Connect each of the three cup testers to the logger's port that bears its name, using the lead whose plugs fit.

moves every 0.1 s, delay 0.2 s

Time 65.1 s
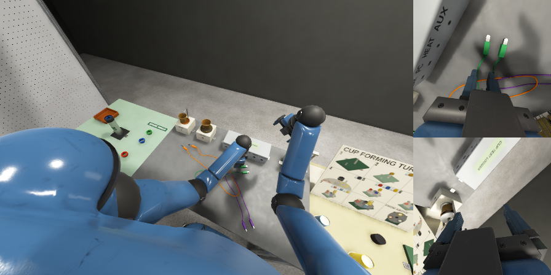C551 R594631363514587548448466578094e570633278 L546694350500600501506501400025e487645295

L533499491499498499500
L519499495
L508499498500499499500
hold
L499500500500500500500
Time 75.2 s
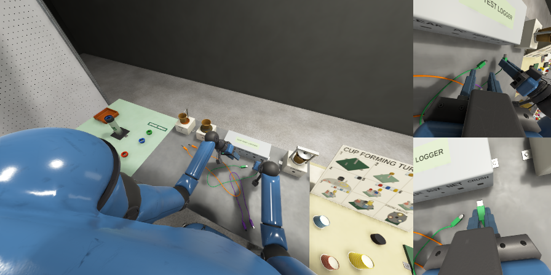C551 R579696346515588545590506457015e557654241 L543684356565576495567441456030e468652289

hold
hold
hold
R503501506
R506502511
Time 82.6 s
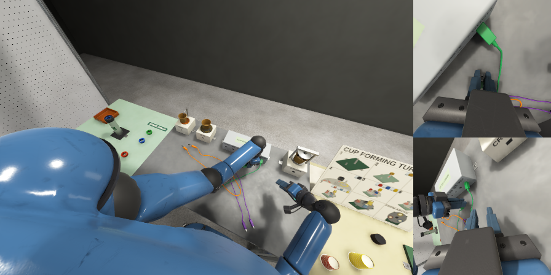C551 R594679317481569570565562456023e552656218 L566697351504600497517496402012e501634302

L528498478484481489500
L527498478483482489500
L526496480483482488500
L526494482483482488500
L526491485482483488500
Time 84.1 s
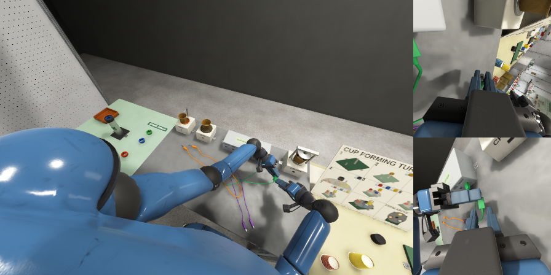C551 R594680318480568570564563457023e553656219 L598686329563564456552423463012e501633304

hold
L499500499
hold
L500500499
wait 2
R499505505
R498510511501500501500
R498511513
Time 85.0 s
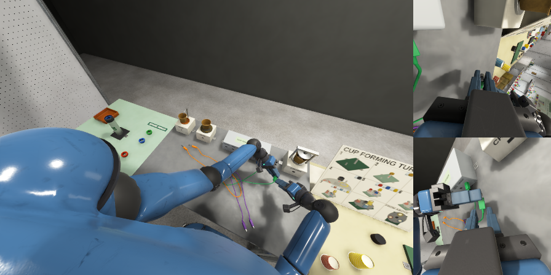C551 R594680318480568570564563457023e553656219 L597686329563564456552423463012e501634304

R497511513
R497510511
R498508508
R498504504
R499501501
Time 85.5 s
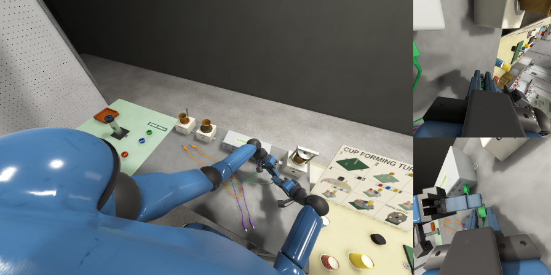C551 R592686324479568571563564457023e554656221 L597686329563564456552423463012e501633303

hold
R500500500500500500477
hold
hold
hold
hold
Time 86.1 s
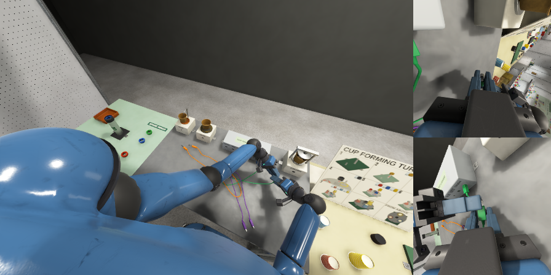C551 R592687325480568571564564457016e555656222 L597686329563564456552423463012e501634304

hold
L500500500500500499518
hold
hold
hold
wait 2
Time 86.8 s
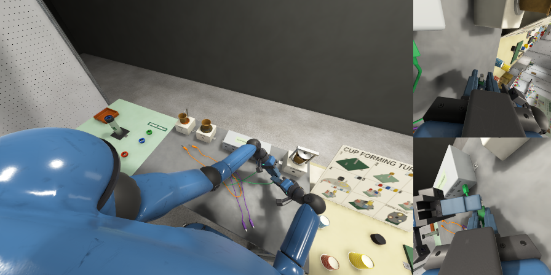C551 R592687325480568571564564457015e555656221 L597686329564564456552423463029e501634304

L498497501
L494493505
L485490512500498503500
L472488519500496507500
R504500499499500498500 L461493522500494511496
R511500498497499495500 L454501521500490516500
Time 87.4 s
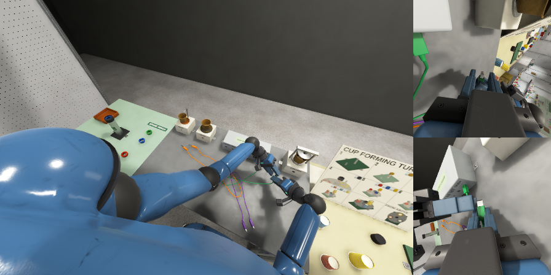C551 R592687325479568571563564457015e555656222 L592683333562566458555425464030e496636304

R523502496495498490500 L450506520500488518500
R538504493492497484500 L449507520501487519500
R548504491489496480500 L448507520502486519500
R553505491487495478500 L448507520503486518500
R553505491486495478500 L450507519503486517500
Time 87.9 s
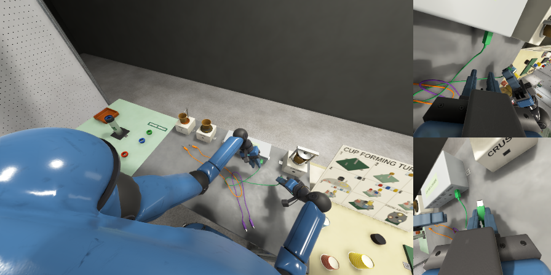C551 R603689324488575565574550455015e558656225 L569684344549581468579443476026e488641302

R551503490486495479500 L452506519504486516500
R542502492489496483500 L460504516504488513500
R529502494492497488500 L472503510502491509500
R516501496495498493500 L484502506501495505500
R506499499
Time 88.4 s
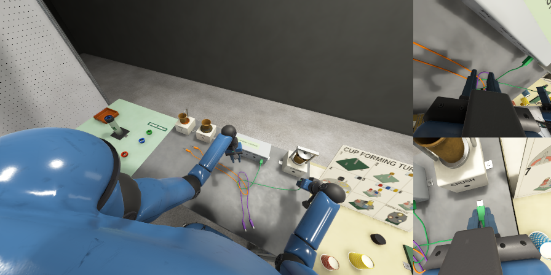C551 R630691319515588545589508456015e568654235 L543687354529594484595470497026e480646299

hold
hold
hold
R495503506
R490507513
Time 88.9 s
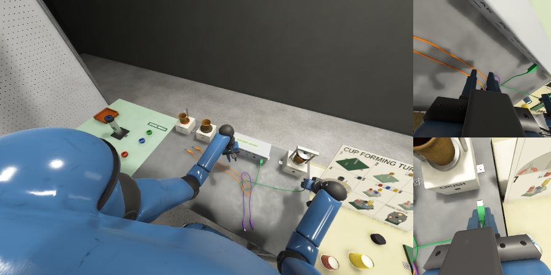C551 R634691318519589542590500457015e569654236 L539687355525596486597474501026e479646299

R486510519
R484510521501500499500
R485509520
R489508518
R495504514
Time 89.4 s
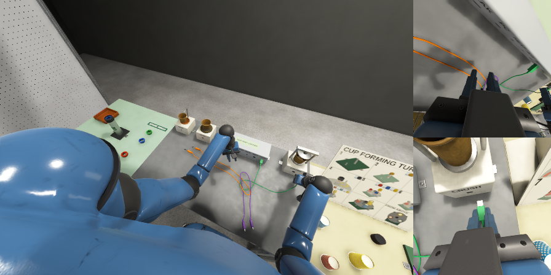C551 R628696327520588542590500457015e568653238 L539687355525596486597474501026e479646299

R501501510
R504500509
R505499510501500500500
R505500511
R505499511501500499500
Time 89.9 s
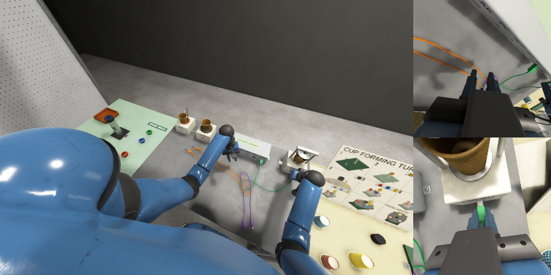C551 R627698334520588542590500457015e569652243 L539687355525596486597474501026e479646299

R505499511
R506499513502500499500
hold
hold
R506499512
